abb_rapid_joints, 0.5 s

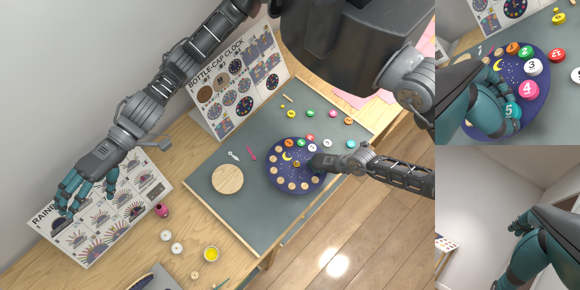R joints 56 12 -30 92 5 -57 32, 747 -83 648, 72 16 -67, 67 6 74, 96, tips 15 -12 123, 21 106 124, 4 106 125, -13 107 122. L joints 4 62 -86 121 -13 -25 33, 121 136 56, 0 0 -100, -38 93 0, 24, tips 16 -26 124, 25 -64 125, 7 -65 125, -10 -43 55. Torso joints 561. Base. Camera 677 313 1439, -24 -34 -91, -71 70 -8
T_ROB_R: MoveAbsJ [56.5,12.5,-30.0,91.6,4.8,-56.5,32.2], vmax, fine, tool0;
T_ROB_R: g_MoveTo 96.0;
T_ROB_R: Set_thumb [15.0,-12.1,123.0];
T_ROB_R: Set_index [21.1,105.7,124.2];
T_ROB_R: Set_middle [4.0,106.4,125.3];
T_ROB_R: Set_ring [-12.5,106.7,121.6];
T_ROB_L: MoveAbsJ [4.4,62.4,-85.9,120.9,-13.0,-24.7,32.8], vmax, fine, tool0;
T_ROB_L: g_MoveTo 23.7;
T_ROB_L: Set_thumb [15.9,-26.1,124.0];
T_ROB_L: Set_index [24.6,-64.3,124.5];
T_ROB_L: Set_middle [6.6,-65.2,124.7];
T_ROB_L: Set_ring [-10.2,-43.2,55.4];
Set_torso [561.3];
Set_base [0.0,0.0,0.0];

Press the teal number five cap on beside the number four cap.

T_ROB_R: Set_thumb [14.9,-12.0,123.1];
T_ROB_R: Set_index [21.1,105.6,124.3];
T_ROB_R: Set_ring [-12.6,106.7,121.6];
T_ROB_L: MoveAbsJ [4.4,62.9,-85.8,121.6,-12.9,-24.9,32.7], vmax, fine, tool0;
T_ROB_L: g_MoveTo 10.1;
T_ROB_L: Set_thumb [16.6,-30.4,122.9];
T_ROB_L: Set_index [24.3,-63.6,124.4];
T_ROB_L: Set_middle [6.5,-64.3,124.7];
T_ROB_L: Set_ring [-10.2,-43.2,55.3];
Set_base [-0.1,0.0,0.0];
